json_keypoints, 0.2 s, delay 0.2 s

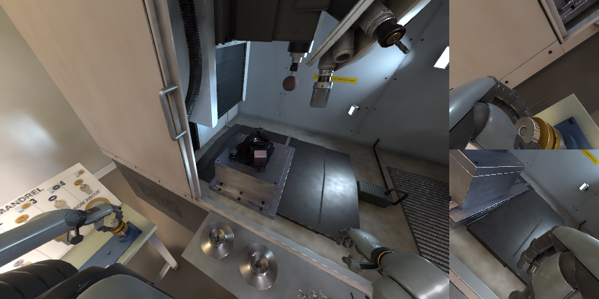R 410 -276 239, 1 -1 -100, 100 0 1, 30, tips 17 23 124, 26 70 125, 6 70 124, -15 71 121. L 238 579 138, -1 0 -100, -100 2 1, 31, tips 18 -22 123, 26 -70 125, 6 -70 125, -14 -42 56. Base. Head 20 40. Camera 131 29 794, 72 26 -64, 34 -94 0
{"right": {"points": [409.3, -275.6, 358.7, 385.0, -276.2, 238.5, 435.3, -276.2, 238.8], "thumb": [17.0, 23.4, 123.6], "index": [25.6, 70.2, 124.5], "middle": [5.6, 70.2, 124.5], "ring": [-14.7, 70.7, 121.2]}, "left": {"points": [239.2, 578.5, 257.6, 212.8, 579.4, 137.7, 264.1, 578.3, 137.4], "thumb": [17.8, -22.0, 123.4], "index": [25.6, -69.5, 124.8], "middle": [5.6, -70.1, 124.6], "ring": [-13.5, -42.5, 56.4]}, "base": [0.0, 0.0, 0.000], "head": [0.351, 0.699]}

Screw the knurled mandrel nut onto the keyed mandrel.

{"right": {"points": [408.7, -275.5, 358.9, 384.5, -276.1, 238.7, 434.8, -276.2, 239.0], "thumb": [17.1, 23.9, 123.7], "index": [25.6, 70.5, 124.6], "middle": [5.6, 69.7, 124.7], "ring": [-15.1, 71.1, 121.3]}, "left": {"points": [239.8, 578.2, 257.6, 224.0, 587.8, 137.6, 255.1, 568.0, 137.6], "thumb": [16.8, -37.0, 119.4], "index": [25.6, -62.9, 123.5], "middle": [5.6, -62.7, 122.3], "ring": [-13.4, -42.5, 56.3]}, "head": [0.349, 0.698]}
